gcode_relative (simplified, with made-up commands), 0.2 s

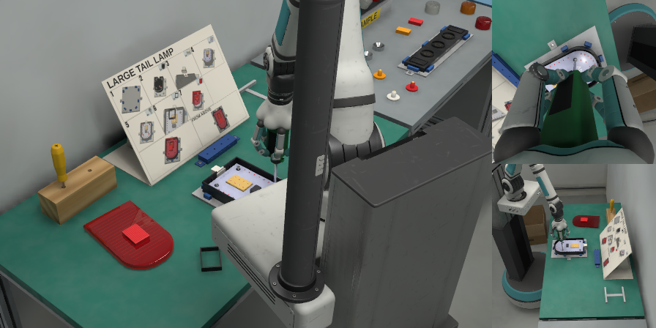R 434 -132 165, 3 -1 -100, -46 89 -2, 38, tips 0 -28 146, 27 -6 145, 8 24 144, -16 22 145, -25 -9 146. Base. Camera -606 655 1140, 65 -44 -62, -55 -84 2

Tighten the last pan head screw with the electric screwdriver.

G91 G1 X-0.3 Y0.3 Z4.1 A0.0 B0.0 C0.0 S22.8
M100 (index) -0.1 -1.2 1.0
M100 (middle) 1.2 -1.0 1.0
M100 (ring) 1.2 0.3 0.0
M100 (little) -0.1 1.4 0.0
